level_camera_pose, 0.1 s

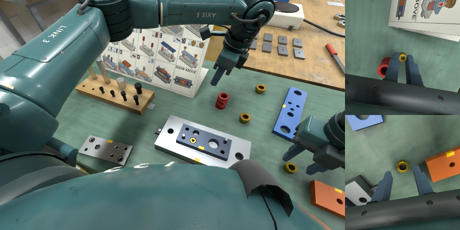R 300 360 138, 0 100 1, 79 0 -61, 41. L 140 329 403, -17 98 10, 45 -2 89, 14. Base. Head 24 52. Camera 409, 0 79 61, 100 0 0
R575590285500600501579500439041 L535582351483598510545498589014 B500500500 E500500

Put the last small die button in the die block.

L530580339483598510545499590000
